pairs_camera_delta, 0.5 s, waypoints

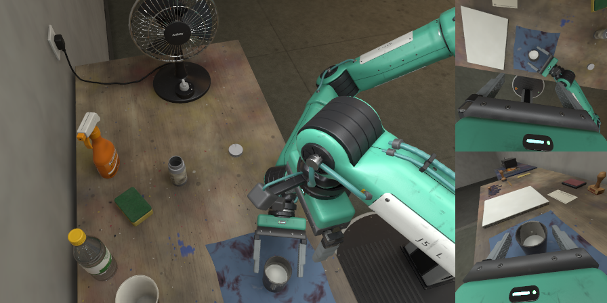R 116 272 806, -9 97 -22, -100 -8 6, 89. L 122 107 554, 0 59 81, -26 -78 57, 110. Camera 1789, 0 -59 -81

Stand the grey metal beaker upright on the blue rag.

R: position x=+2 y=-65 z=-51 rotation rx=+6.6 ry=+0.5 rz=-0.2 | L: position x=+0 y=+0 z=+0 rotation rx=+0.0 ry=-0.1 rz=+0.0
